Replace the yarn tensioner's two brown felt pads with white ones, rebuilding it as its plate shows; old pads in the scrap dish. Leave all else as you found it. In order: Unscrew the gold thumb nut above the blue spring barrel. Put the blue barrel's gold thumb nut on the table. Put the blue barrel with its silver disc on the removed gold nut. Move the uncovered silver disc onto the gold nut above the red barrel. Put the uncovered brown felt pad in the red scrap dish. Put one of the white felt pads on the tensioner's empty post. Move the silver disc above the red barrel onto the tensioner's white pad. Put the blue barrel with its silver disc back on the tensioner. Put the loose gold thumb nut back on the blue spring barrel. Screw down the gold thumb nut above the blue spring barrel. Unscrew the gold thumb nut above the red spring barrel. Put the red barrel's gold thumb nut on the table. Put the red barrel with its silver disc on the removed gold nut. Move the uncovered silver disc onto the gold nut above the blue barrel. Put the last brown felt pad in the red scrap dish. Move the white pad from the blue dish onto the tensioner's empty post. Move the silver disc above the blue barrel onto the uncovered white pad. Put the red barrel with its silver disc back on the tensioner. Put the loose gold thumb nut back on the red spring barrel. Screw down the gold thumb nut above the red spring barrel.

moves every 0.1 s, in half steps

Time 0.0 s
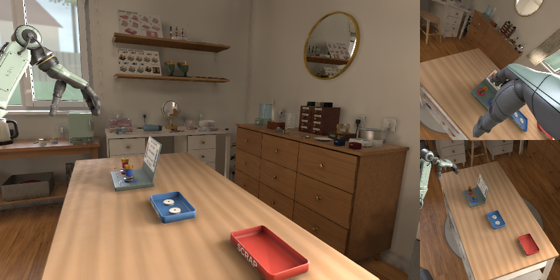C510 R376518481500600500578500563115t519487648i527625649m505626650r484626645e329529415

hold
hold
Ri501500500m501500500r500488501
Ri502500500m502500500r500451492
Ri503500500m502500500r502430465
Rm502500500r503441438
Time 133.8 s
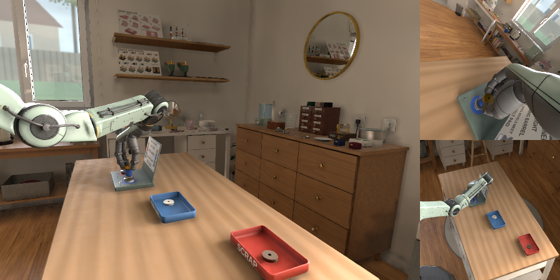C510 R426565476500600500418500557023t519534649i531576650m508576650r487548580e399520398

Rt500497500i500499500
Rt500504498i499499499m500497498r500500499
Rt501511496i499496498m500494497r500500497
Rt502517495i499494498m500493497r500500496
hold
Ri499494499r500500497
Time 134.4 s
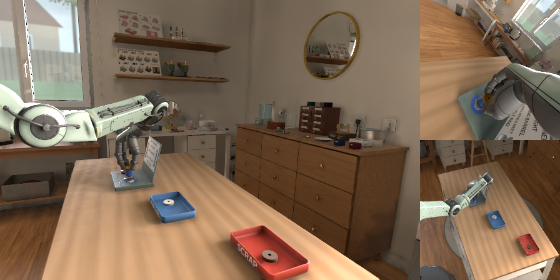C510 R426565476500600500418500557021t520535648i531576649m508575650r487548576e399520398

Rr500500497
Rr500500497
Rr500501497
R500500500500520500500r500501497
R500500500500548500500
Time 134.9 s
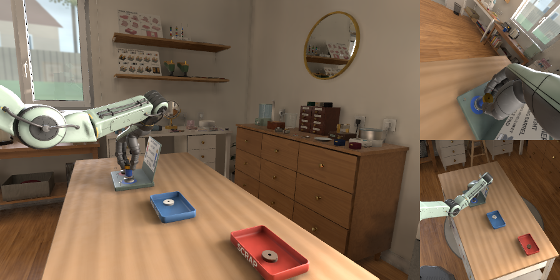C510 R426565476500600500419500558021t520535648i531576650m508575650r487549572e398521397

R500500500500562500500r500501497
R498500500500554500500
R500500500500540500500
R500500500500530500500m499492497r500502499
R500500500500526498500
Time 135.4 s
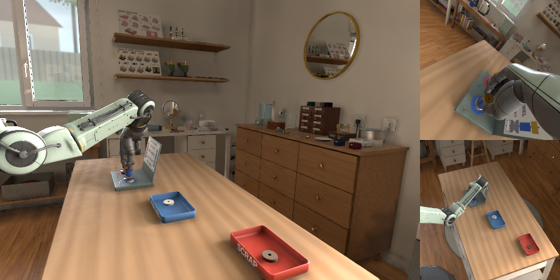C510 R426565476499600500453500588021t518535648i531575650m508575650r487550568e391533388

R500500500500490500500
hold
hold
hold
hold
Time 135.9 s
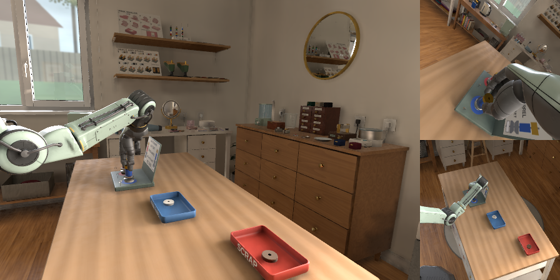C510 R426565476499600500452500587021t519535648i531575650m508575650r487552568e392532389

R500500500500510498500
R500500500500524498500
R498500500500546498500
R500500500500566500500
R500500500500576500500t504514497i499494498
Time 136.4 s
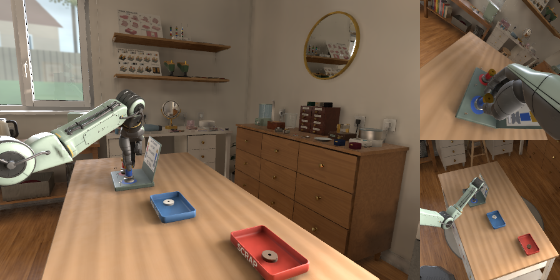C510 R426565476500600500483500598021t518535648i531575650m508575650r487552568e385539385

R500500500500578500500
R500500500500562498500
R500500500500530498500
Rt507515497m500494498
hold
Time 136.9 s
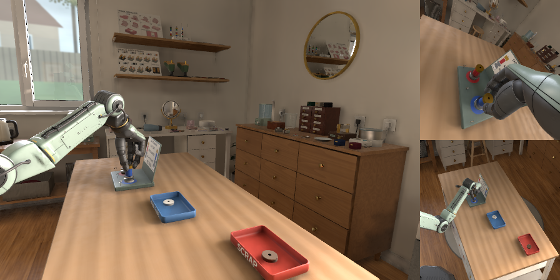C510 R426565476500600500525500597020t517535648i531575650m508574649r487552568e378544381

hold
R498500502500532500500
R498500502500564500500
R498500502500574500500t508515496i498493498
R498500502500576500500
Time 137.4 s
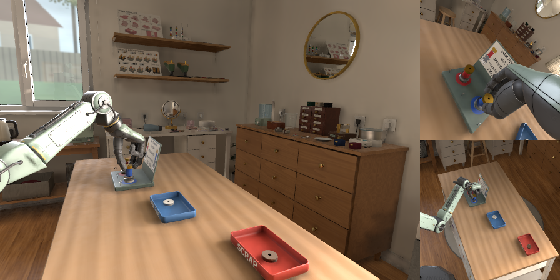C510 R426565476500600500559500581021t517535649i531575649m508575650r487552568e373546382

R500500500498576500500
R500500500498556498500
R498500502500526498500
Rt510515496
hold
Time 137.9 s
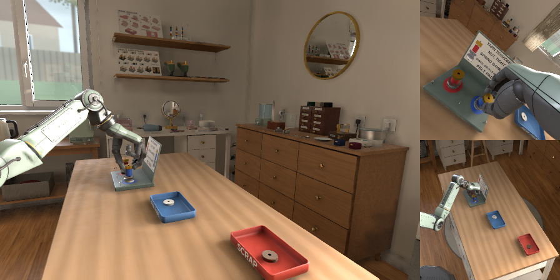C510 R426565475500600500586500552020t518535649i531575650m508574650r487552568e369545385

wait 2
Rt503510497i499495498m500496498
Rt501503500i500499500m500499500
Rt500499500i500501500m500501500
hold
Ri500501500m500501500
Rt500499500i500501500m500501500
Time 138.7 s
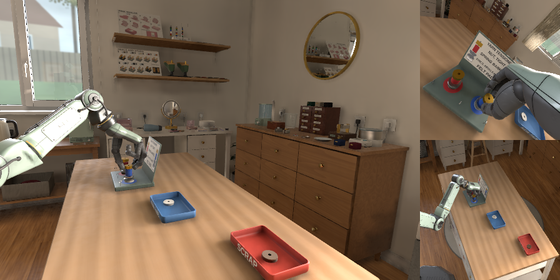C510 R426565476500600500586500552024t521533649i531577650m508576650r487552568e369545386

Rt500497500i500504500m500503500
Rt500493500i500507500m500510500r500498504
Ri500507500m500510500r500497507
Rt499496500i500505500m500506500r500497508
Rt499499500r500499506
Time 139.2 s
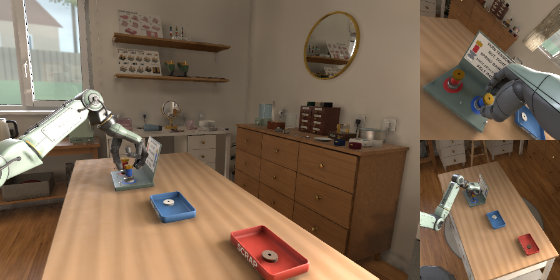C510 R425565476500600500586500552040t520526649i531584650m508586650r487549574e369545386

Rr500500505
R500494500r500500503
R500478500
R500462502500502500500
R496458508500508500500r500500501
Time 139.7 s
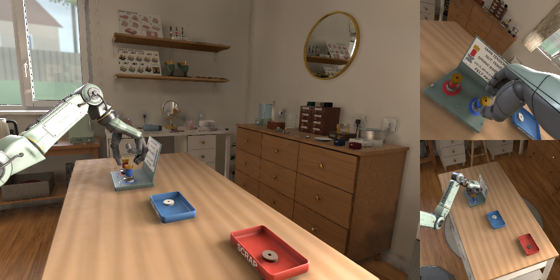C510 R425559476500600500586500550040t520526649i531585650m508586650r487549579e369544387

R493466514500514500500
R491480519498520500500
R486494525498526500500
R484498531500532500500
R484498533500534500500
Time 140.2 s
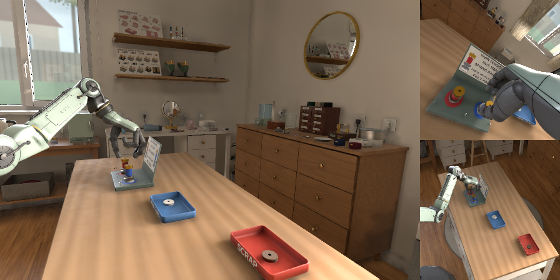C510 R422556483500600500596500528040t520526649i531585650m508586650r487549580e368538397

R484498533500534500500
R484500533500536500500
R484498535500536500500
R484496535500534500500
R482498535500534498500
